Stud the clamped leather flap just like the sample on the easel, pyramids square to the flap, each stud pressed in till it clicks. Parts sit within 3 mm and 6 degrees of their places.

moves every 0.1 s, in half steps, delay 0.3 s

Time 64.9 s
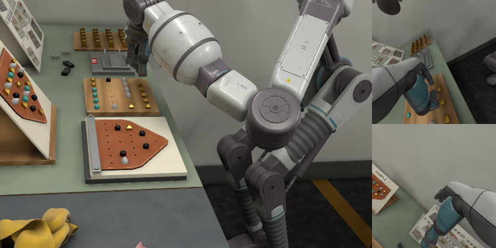C525 R400541629500600500409500459119t521486652i530630654m506630655e438562724 L474634615502600495532494405008t524462633i526422635m509446593e556621524

L499504498
hold
hold
L500502500
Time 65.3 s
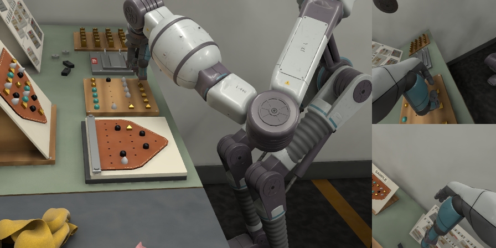C525 R400541629500600500409500459119t521486652i530630654m506630655e438562724 L474637616502600495532495405008t524462633i526422635m509446593e556624526

hold
hold
hold
L502510499
L506520498
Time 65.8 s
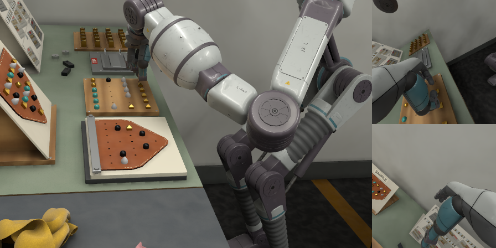C525 R400541629500600500409500459119t521486652i530630654m506630655e438562724 L474638616502600495532495405008t524462633i526422635m509446593e556624526

L506524500
L503520501t500498500i500502500
L500514500t500495500i500505500
L500510500
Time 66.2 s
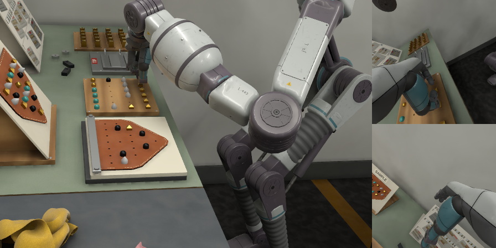C525 R400541629500600500409500459119t521486652i530630654m506630655e438562724 L474640616502600495532495405008t524462633i526422635m509446593e558624526

L500504500t500496500i500505500
Lt500497500i500505500
Li501505500
Lt501502500i501505500
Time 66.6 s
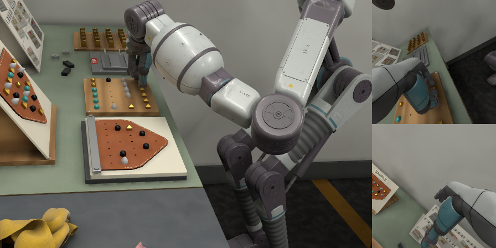C525 R400541629500600500409500459119t521486652i530630654m506630655e438562724 L474643616502600495532495405001t524457633i527426635m509446593e559625526

Lt501499499i501502499m500500499
Lt501496497i501503497m500500497
Lt501492496i501504496m500501496
L500496500m500501496
